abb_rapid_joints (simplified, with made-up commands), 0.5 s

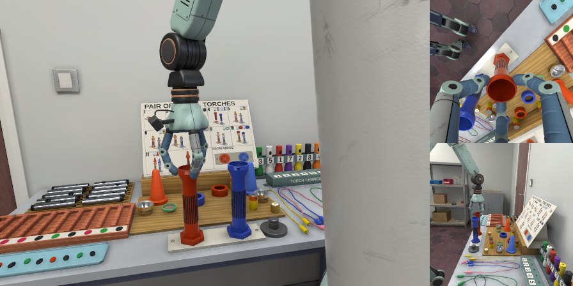R joints -15 22 118 -4 32 19, 395 110 182, 0 0 -100, 100 -2 0, 44, tips 0 -29 146, 27 15 146, -26 15 146. Torso joints 272. Base. Camera -134 303 351, 88 -43 -19, -45 -89 -3
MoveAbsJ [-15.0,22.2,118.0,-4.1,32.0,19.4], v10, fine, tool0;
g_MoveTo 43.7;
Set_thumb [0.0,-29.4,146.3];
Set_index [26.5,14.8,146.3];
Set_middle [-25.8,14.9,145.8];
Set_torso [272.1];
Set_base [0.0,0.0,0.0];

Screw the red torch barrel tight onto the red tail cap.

MoveAbsJ [-14.9,22.3,117.8,-4.0,32.3,80.2], v10, fine, tool0;
g_MoveTo 29.1;
Set_thumb [0.0,-14.4,140.6];
Set_index [6.8,4.4,137.8];
Set_middle [-7.8,4.3,137.5];
Set_base [0.1,0.0,0.0];
